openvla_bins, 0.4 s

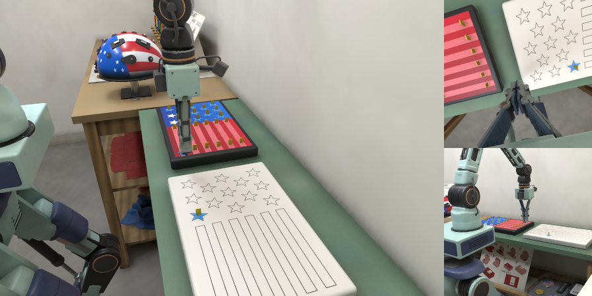R -81 -11 691, 1 86 50, 28 48 -83, 0. Base. Camera 442, -1 -87 -50

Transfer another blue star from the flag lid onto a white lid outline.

144 171 80 128 128 128 0 128 128 128
